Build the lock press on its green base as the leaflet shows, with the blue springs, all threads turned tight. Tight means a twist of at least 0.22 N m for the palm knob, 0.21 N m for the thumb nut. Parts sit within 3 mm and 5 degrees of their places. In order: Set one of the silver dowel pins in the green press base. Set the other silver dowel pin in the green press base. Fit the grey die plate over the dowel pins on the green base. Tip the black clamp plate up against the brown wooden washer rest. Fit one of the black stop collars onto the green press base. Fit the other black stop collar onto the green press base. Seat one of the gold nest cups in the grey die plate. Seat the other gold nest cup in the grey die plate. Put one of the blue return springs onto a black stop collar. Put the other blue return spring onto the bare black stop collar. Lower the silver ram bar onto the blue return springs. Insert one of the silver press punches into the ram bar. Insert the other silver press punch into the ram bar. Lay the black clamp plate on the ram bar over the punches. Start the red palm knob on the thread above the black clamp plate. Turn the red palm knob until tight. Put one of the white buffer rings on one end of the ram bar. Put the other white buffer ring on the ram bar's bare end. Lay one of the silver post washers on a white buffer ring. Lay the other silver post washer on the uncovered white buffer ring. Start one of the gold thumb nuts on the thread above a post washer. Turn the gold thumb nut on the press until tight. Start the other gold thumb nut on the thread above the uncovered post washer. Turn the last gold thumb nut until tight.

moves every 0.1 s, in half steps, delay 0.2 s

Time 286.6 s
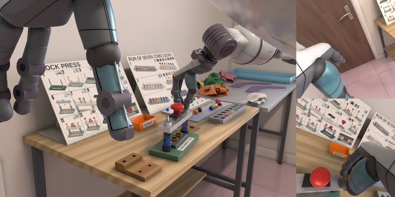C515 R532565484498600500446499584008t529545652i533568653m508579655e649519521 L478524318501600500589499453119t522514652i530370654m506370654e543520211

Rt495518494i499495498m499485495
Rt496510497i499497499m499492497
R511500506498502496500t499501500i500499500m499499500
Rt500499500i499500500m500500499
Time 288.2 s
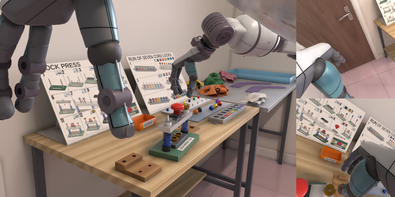C515 R533555497500600501437499577037t521529653i533586655m509587655e654515521 L478523318500600500588500453119t522514652i530370654m506370654e543519211

R491526612498464501500
R493538610501462502500e539516501
R495552605501462502500e530514500
R494566594499464503500
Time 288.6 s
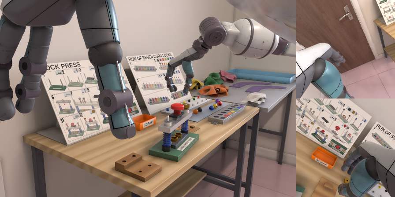C515 R531558520500600500419500559036t521529654i533586655m509587655e665520521 L478524318500600500588500453119t522514652i530370654m506370654e543519211

R494580579499464503500
R498588562501466502500
R499584539501470502500
R500570520501478502500
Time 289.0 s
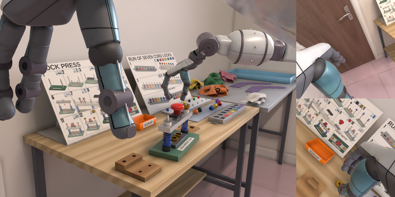C515 R531572538500600500407500536036t521529654i533586655m509587655e669523521 L479523318500600500588500453119t522514652i530370654m506370654e543520211

R499550507501486502500
R499530503e500502500
R500514500500498500500
hold
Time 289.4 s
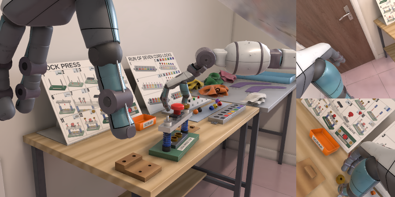C515 R530585543499600501403499523036t521529654i533586655m509587655e669528521 L478524318500600500588500453119t522514652i530370654m506370654e543520211

hold
hold
R491512504
R485524504
R486534504
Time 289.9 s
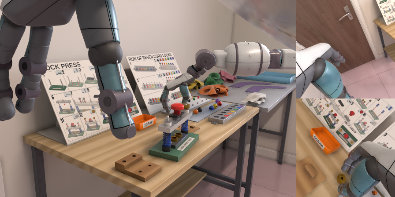C515 R530586543499600501403499522036t521529654i533586655m509587655e669528521 L479524318500600500588500453119t522514652i530370654m506370654e543520211

R492532501t500504500i500498500m500498500
R497524499t500507500i500494500m500494500
R500514500t500510500i500491500m500491500
R500506500t500506500i500494500m500490500
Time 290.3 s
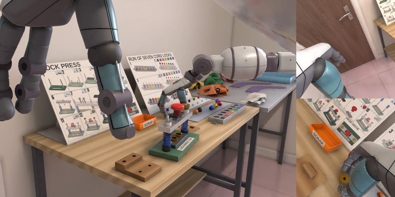C515 R528593543500600500403500522033t522531654i533585655m509586655e666530521 L478524318500600500588500453119t522514652i530370654m506370654e543520211

Rt500499500i500494500m500494500
Rt500505498i500498499m499499499
Rt501513496i499496498m499497497
Rt502521494i499494497m499495496
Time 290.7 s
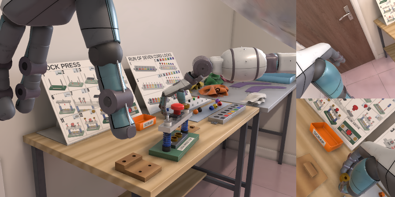C515 R528594543499600501403499522023t522534654i534577655m509578655e666531521 L478524318500600500588500453119t522514652i530370654m506370654e543520211

Rm500493497
R500498500i499492498m500492497
R500486500t501511497i499495499m500494498
R499468498500498500500
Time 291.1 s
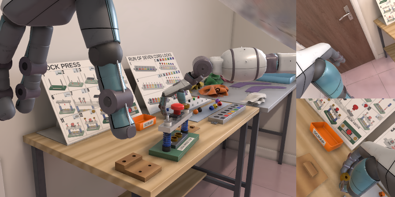C515 R528594543500600501403500522020t522538653i534578654m509579654e666531521 L479524318500600500588500453119t522514652i530370654m506370654e543520211

R498442490500490500500
R498424479500480500500i499494498e498478501
R496414460500472500500t501513497i499493498m499493498e494474501
R493414442500470500500t501515496i499492498m499492497e489476500
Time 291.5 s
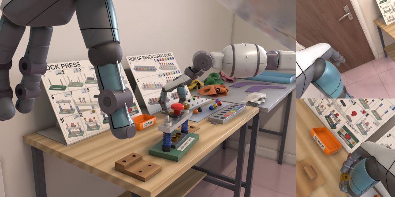C515 R528586542499600501402499518020t522538653i533578655m509579654e666529521 L478524318500600500588500453119t522514652i530370654m506370654e543520211

R490424426500468500500t501517495e489482500
R489434418499468498500m500492497e485484500
R489446407497468499500e480488500
R487450403497468499500e476488499
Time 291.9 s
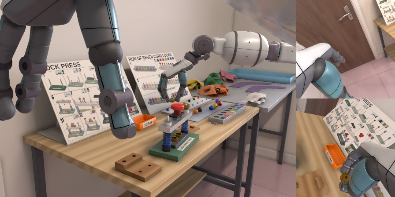C515 R526570530499600501400499496020t521538653i533578655m509579654e665525522 L479524318500600500588500453119t522514652i530370654m506370654e543520211

R487462399497468499500e471490499
R486466397499468498500e467492499
R486470395500468500500e464492498
R487478393499468498500e464494498
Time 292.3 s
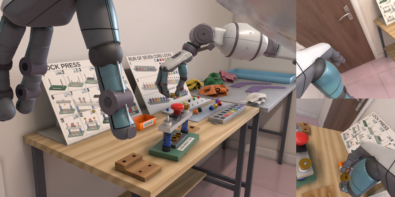C515 R524560510499600501404499474020t521538653i534578655m509579654e660522521 L479524318500600500588500453119t522514652i530370654m506370654e543520211

R488482394497470499500e462494497
R487486393497470499500e455496495
R487486393498468501500e449496493
R487492393500468500500e447498492
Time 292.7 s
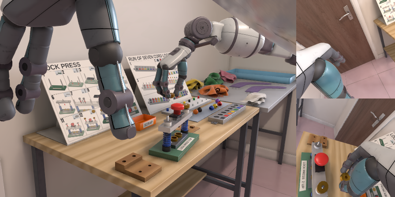C515 R521556488499600501412500453020t521538653i534578655m509579654e652521521 L478524318500600500588500453119t522514652i530370654m506370654e543520211

R487496393500468500500e441500490
R488502394499468498500e443502489
R488508405497472499500e443504488
R490512420497476499500e451502488
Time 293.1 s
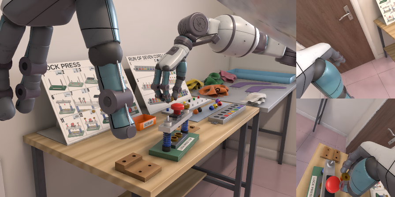C515 R517554463499600501427500432020t521538653i534578655m509579654e638520519 L478524318500600500588500453119t522514652i530370654m506370654e543520211

R494520446e468506492
R497520468500494500500e483510496
R502516488t501515496e496510500
Rt501511497i499494498m500494498
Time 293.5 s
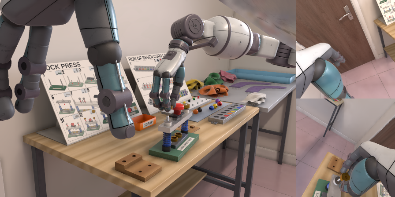C515 R516557451500600500434500424020t521538653i534578655m509579654e632520517 L478524318500600500588500453119t522514652i530370654m506370654e543520211

R498496501t501512497
Rt501511497
hold
R500500500
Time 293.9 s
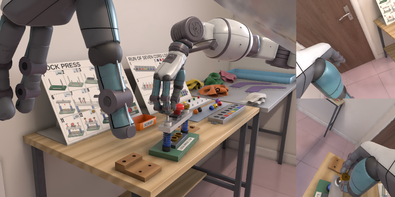C515 R516558450499600500435500424020t521538653i534578654m509579654e631522517 L479523318500600500588500453119t522514652i530370654m506370654e543520211

R500502500
R500506500500498500500
R500508500
R500510500
R501510502
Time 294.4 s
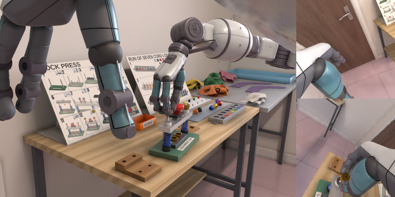C515 R516559450500600500436500423020t521538653i533578654m509579654e631522517 L478524318500600500588500453119t522514652i530370654m506370654e543520211

R501510502
R500508500
hold
hold
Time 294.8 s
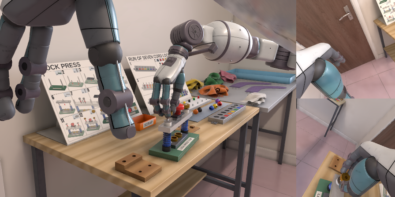C515 R516561450499600500436500423020t521538653i534578654m509579654e631523517 L478524318500600500588500453119t522514652i530370654m506370654e543520211

hold
R500508500
R500514500
R500512500
R500504500
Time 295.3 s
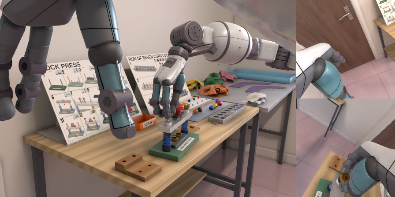C515 R516562450499600500436500423020t521538653i533578654m509579654e631523517 L478524318500600500588500453119t522514652i530370654m506370654e543520211

Rt502514497m499493498
Rt502515496i499493498m499492497
R501502502500504500500t502517495
R500504500500530500500
R500504500500560500500e531474506
